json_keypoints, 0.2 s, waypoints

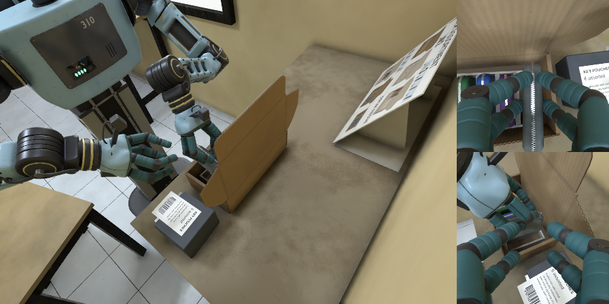R 464 -76 242, 33 72 -61, 92 -40 3, 28, tips 19 -21 131, 19 23 131, -19 24 131, -19 -23 131. L 490 19 162, 54 -15 -83, -10 -99 11, 3, tips 19 12 129, 19 -8 128, -19 -17 130, -19 18 131. Base. Camera 839 -195 659, -50 39 -78, 75 65 -16
{"right": {"points": [424.6, -162.2, 315.4, 442.3, -66.1, 241.7, 486.0, -85.1, 243.0], "thumb": [18.6, -21.4, 131.2], "index": [18.6, 22.5, 131.1], "middle": [-18.6, 23.9, 131.3], "ring": [-18.6, -22.8, 131.5]}, "left": {"points": [425.7, 37.0, 261.4, 488.9, 7.5, 163.1, 491.2, 30.2, 160.4], "thumb": [18.6, 11.6, 129.1], "index": [18.6, -7.5, 128.2], "middle": [-18.6, -17.4, 130.4], "ring": [-18.6, 17.6, 130.5]}, "base": [0.0, 0.0, 0.000]}

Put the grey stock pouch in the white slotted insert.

{"right": {"points": [443.2, -167.7, 319.0, 461.7, -74.7, 242.7, 499.1, -89.5, 244.4], "thumb": [18.6, -17.3, 130.2], "index": [18.6, 16.9, 129.6], "middle": [-18.6, 18.2, 129.8], "ring": [-18.6, -18.6, 130.0]}, "left": {"points": [424.5, 22.7, 240.8, 492.3, 7.5, 142.3, 493.2, 30.3, 142.1], "thumb": [18.6, 12.1, 129.1], "index": [18.6, -8.2, 128.3], "middle": [-18.6, -9.2, 128.2], "ring": [-18.6, 10.0, 128.6]}}
